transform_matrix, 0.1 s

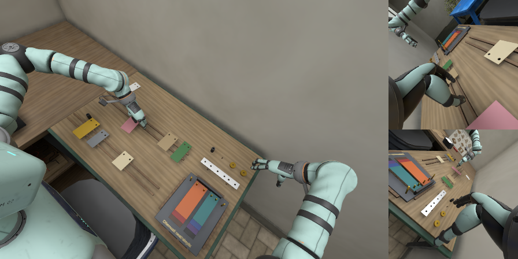R 554 -383 1025, 0 0 -100, 0 100 0, 81, tips 13 -10 103, 18 89 104, 3 90 105. L 443 134 940, 0 -1 -100, 0 100 -1, 24, tips 12 -14 104, 13 -64 105, 6 -37 62. Base. Camera 220 -240 1599, 47 24 -85, 61 -79 11
right matrix: -1.000 0.001 0.003 0.554 0.001 1.000 0.000 -0.383 -0.003 0.000 -1.000 1.025; gripper: 0.081; thumb: 0.013 -0.010 0.103; index: 0.018 0.089 0.104; middle: 0.003 0.090 0.105
left matrix: -1.000 0.001 0.002 0.443 0.001 1.000 -0.011 0.134 -0.002 -0.011 -1.000 0.940; gripper: 0.024; thumb: 0.012 -0.014 0.104; index: 0.013 -0.064 0.105; middle: 0.006 -0.037 0.062
base: 0.000 0.000 0.000

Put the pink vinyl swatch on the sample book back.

right matrix: -1.000 0.001 0.003 0.554 0.001 1.000 -0.001 -0.383 -0.003 -0.001 -1.000 1.025
left matrix: -0.999 -0.022 0.028 0.446 -0.022 1.000 -0.007 0.152 -0.028 -0.007 -1.000 0.931; gripper: 0.034; thumb: 0.012 -0.004 0.104; index: 0.013 -0.074 0.105
